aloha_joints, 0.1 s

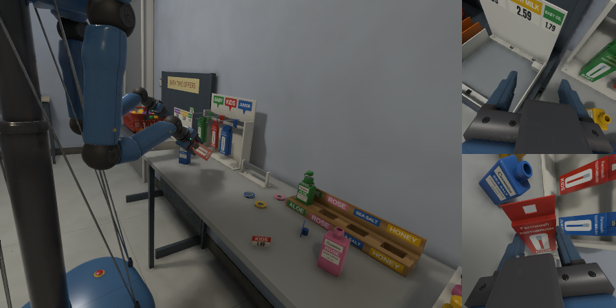R joints -23 -14 119 -2 -50 -74, 493 -48 117, 76 29 -58, 61 -1 79, 55. L joints 15 -6 127 0 -66 0, 539 339 200, 79 21 -57, 26 -97 0, 74. Torso joints 718. Base. Camera -146 -933 421, 68 68 -28, 73 -68 10
[0.261, -0.100, 2.210, -0.003, -1.151, 0.001, 0.79, -0.400, -0.246, 2.077, -0.040, -0.878, -1.298, 0.59, 0.718, 0.000, 0.000, 0.000]

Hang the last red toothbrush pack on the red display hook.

[0.261, -0.100, 2.210, -0.003, -1.151, 0.001, 0.79, -0.417, -0.233, 2.068, -0.076, -0.858, -1.113, 0.55, 0.718, 0.000, 0.000, 0.000]
